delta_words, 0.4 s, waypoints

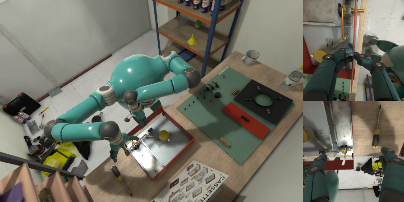R -235 774 230, -1 100 -1, -75 -1 -66, 126, tips 0 -75 145, 12 74 147, -12 74 147. L -165 828 399, 5 100 -8, -65 9 75, 0, tips 0 6 144, 12 -6 146, -12 -6 146. Base. Camera 972, -11 83 54, 99 13 0

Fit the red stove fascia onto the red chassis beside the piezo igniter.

R right 0t500500500i500500500m500500500 L right 3 down 2 away 2 tipaway 0t500470479i500525485m500527484 B500500500
